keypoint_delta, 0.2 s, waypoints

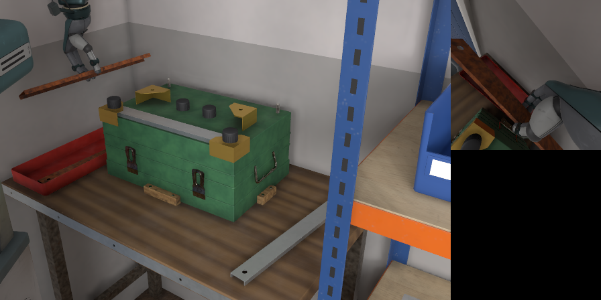R -335 393 1193, 50 83 -25, -64 55 53, 30, tips 15 24 124, 21 69 125, 5 70 125. Base. Camera 634, 0 46 89, 100 1 0

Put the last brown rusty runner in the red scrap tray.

R493601504493507508510492493t502527491i499482495m500489497 B500500500
